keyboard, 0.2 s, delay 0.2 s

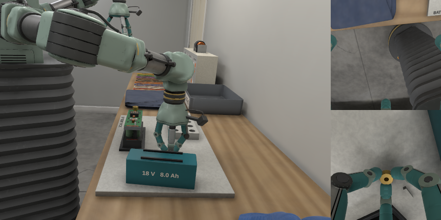R 35 336 670, 0 100 1, -88 0 -47, 15, tips 0 -15 146, 14 9 146, -13 8 146. L -212 48 1218, 0 100 0, 47 0 -88, 142, tips 0 82 147, 71 -41 147, -71 -41 147. Base. Camera 379, 2 30 95, 100 -6 0

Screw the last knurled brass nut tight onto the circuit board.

R> a11 r14 w6 q19 x15 thumb 0 1 0 index 0 -1 0 middle 1 -1 0
